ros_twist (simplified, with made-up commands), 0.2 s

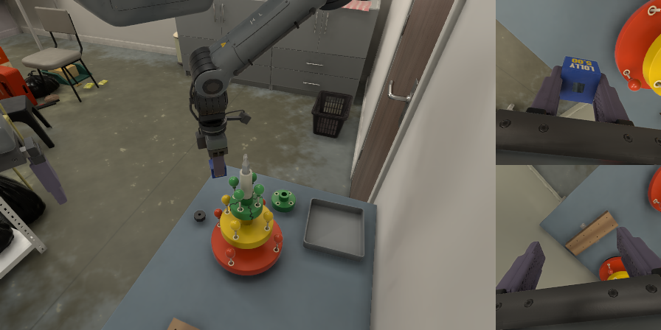R 376 -380 1149, 0 0 -100, 0 100 0, 94. L 235 6 915, -1 0 -100, 93 -37 -1, 41. Base. Camera 744 -276 1429, -59 45 -67, 61 79 -1

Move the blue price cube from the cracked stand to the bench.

right_twist: {linear: {x: 0.000, y: 0.000, z: 0.000}, angular: {x: 0.00, y: 0.00, z: 0.00}}
right_gripper: {position: 0.094}
left_twist: {linear: {x: -0.067, y: 0.015, z: -0.232}, angular: {x: -0.02, y: -0.02, z: -0.59}}
left_gripper: {position: 0.035}
cmd_vel: {linear: {x: 0.000, y: 0.000}, angular: {z: 0.00}}
